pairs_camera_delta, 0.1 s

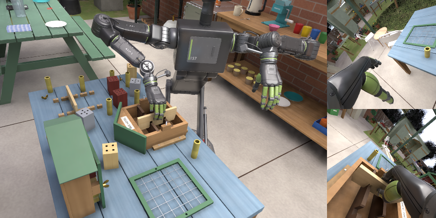R -21 32 1083, -5 92 40, 48 37 -80, 8, tips 14 34 123, 22 56 127, 4 58 125, -13 60 122, -19 34 60. L 383 -45 955, -8 80 60, -3 -60 80, 96, tips 15 12 123, 21 -106 124, 4 -106 125, -13 -107 122, -28 -104 102. Base. Camera 771, 8 -80 -60

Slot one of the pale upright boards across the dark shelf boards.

R: position x=-1 y=+12 z=+9 rotation rx=-0.1 ry=+0.0 rz=+0.0 grip=-8 thumb thumb_x=+1 thumb_y=+11 thumb_z=-3 index index_x=-1 index_y=-7 index_z=-2 middle middle_x=+0 middle_y=-3 middle_z=-1 ring ring_x=+0 ring_y=-1 ring_z=+0 little little_x=+0 little_y=+0 little_z=+0 | L: position x=+0 y=-1 z=+0 rotation rx=-0.1 ry=+0.0 rz=+0.0 | base forward=+0 left=+0 turn_left=+0.0
